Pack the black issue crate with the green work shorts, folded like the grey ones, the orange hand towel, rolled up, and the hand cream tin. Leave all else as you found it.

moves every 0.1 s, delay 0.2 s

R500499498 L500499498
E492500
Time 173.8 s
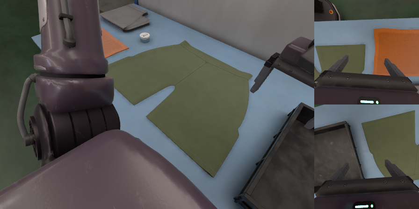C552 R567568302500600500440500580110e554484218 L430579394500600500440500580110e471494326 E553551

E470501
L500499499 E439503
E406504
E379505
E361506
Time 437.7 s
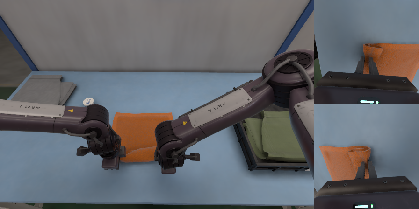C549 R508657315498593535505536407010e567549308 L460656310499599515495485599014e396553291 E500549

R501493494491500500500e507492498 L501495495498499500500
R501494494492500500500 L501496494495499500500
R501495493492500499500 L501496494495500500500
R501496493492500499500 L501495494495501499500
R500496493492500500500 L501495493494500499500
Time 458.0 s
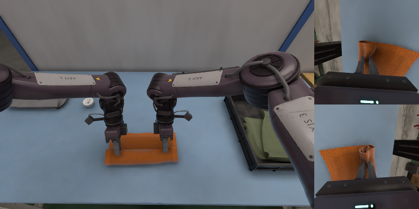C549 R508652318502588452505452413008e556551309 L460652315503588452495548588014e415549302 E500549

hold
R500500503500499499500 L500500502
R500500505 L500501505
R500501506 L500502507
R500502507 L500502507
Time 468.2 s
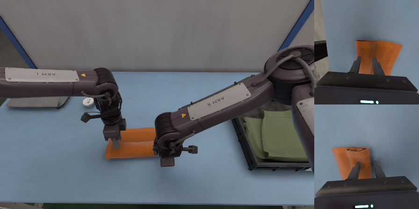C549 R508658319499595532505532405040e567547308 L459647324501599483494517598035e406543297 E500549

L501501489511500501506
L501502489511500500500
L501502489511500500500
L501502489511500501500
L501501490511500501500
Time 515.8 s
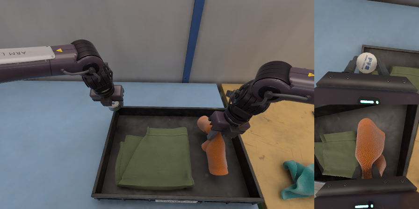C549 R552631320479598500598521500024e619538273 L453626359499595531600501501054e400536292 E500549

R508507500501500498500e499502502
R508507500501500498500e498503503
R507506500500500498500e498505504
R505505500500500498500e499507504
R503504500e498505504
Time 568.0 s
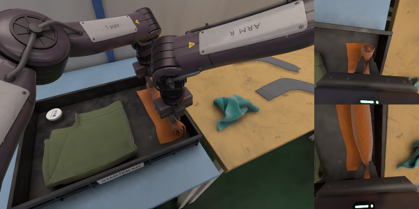C549 R515616331515598509590482540014e566512297 L494616378516598507590483540015e450532305 E500549

R495502497503501492500 L495502496504500491500
R494502496503500493500 L494502496503500493500
R493502496503500494500 L493502495503500494500
R494502496503500494500 L494502495503500494500
R494502496503500494500 L494502496502500493500
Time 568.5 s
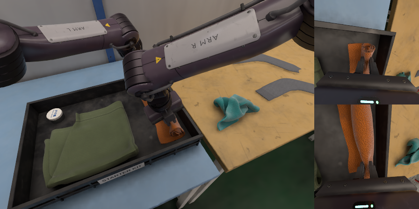C549 R512617329530594515586466537014e552512298 L491617376530594513586467538014e430533304 E500549

R494502496503500494500 L493502496502500494500
R494502496503500494500 L493501496503500494500
R494502496503500494500 L494501496503500494500
R495501496502500495500 L495501496502500495500
hold
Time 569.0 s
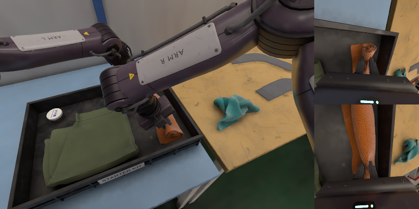C549 R508619328541589520582455535014e540514297 L487619374541589518582455536014e417536301 E500549

R501500499
hold
hold
hold
hold
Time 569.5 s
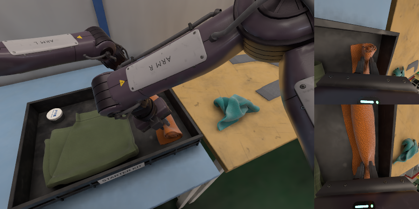C549 R507619327543587521580452535013e535516296 L486619374544588519580452536014e413538300 E500549

L501499499
L502499499
hold
hold
L501499499
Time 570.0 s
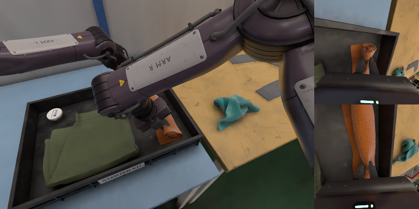C549 R507619327543587521580452535013e535516296 L486619374544588519580452536014e413538300 E500549

hold
R499501497 L499501498
R497502496 L496502497
R495503496 L495503497501500499500
R494503496500500499500e489503498 L494503496
R494503496 L494503496
R495502496 L494502496
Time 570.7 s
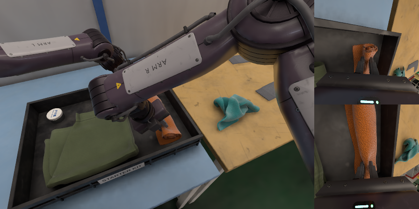C549 R505620326544587521580452535014e534516296 L484620373545587520580451535014e411538299 E500549

R496502497 L496502496
R496502497500500501500 L497502497500500501500
R497502497500500502500 L496503497499500502500
R497502497 L496503497
R497503497499500502500 L497502497500500502500
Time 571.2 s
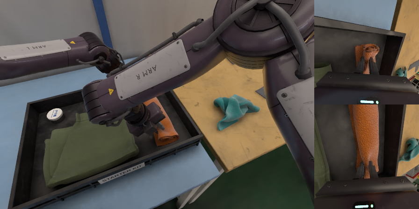C549 R502622325544587521580451535014e530518295 L482622372544587520580451535014e409539298 E500549

R496503497 L496502497499500502500
R497502497499500502500 L496502497499500502500
R497502497 L497503498
L498502498
R500500499
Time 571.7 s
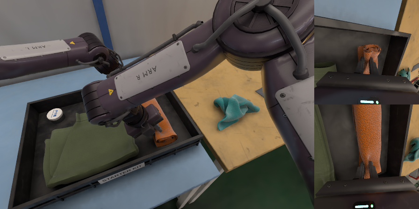C549 R500624324541589520582454536013e530519296 L479624371542589518581454536014e409539298 E500549

hold
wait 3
R502500499
hold
hold
hold
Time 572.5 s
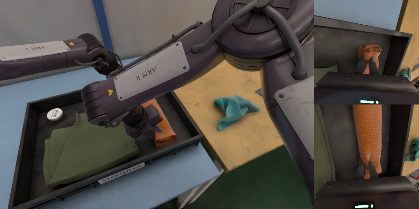C549 R500624324541589520582454536013e530519296 L479624371542589519581454536014e408539298 E500549

R501500500500500501506 L501499499499500502505
R501499500500500502508 L501499499499499502508
hold
R501499499499500501508 L502500499500500502510
R501499499 L502499499
R501498500500500501500 L503497500500500501503
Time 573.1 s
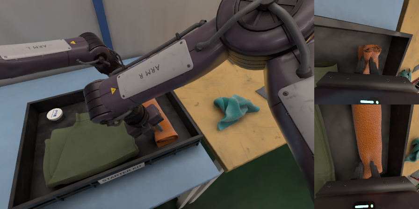C549 R500624324540590520582456536021e531519296 L479624371541590518582456537017e409539298 E500549

R501496499500500502500 L502496499499500502500
R501495499499500503505 L501494499499500503500
R502494499499500503500 L501493499499500503500
R501494499499500503500 L501493499499500502505
R501494499499500503500 L501494499499500502500
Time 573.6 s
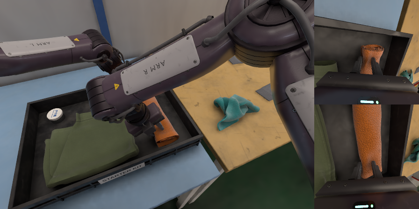C549 R500623324537591519584459536029e534518297 L479623371537591517583459537027e412537299 E500549

R501494499499500502505 L500494499499500503500
R501493499499500502500 L501493499499500503500
R501493499499499503503 L501493499499500503505
R502492499498499504500 L501492499498500504500
R502490499498500505500 L502490499497500505503
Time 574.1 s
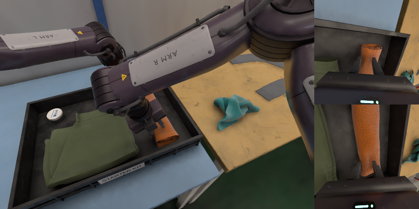C549 R500619324533593517585463537034e539515297 L479619371533593515585464538032e415534300 E500549

R502490499498500506500 L503489499498500506500
R502490499497500506505 L503489499498501506500
R503489500497500506500 L502489500498500506500
R503489500498500505500 L502489500497500506505
R503489498498500505500 L501489501498500505500
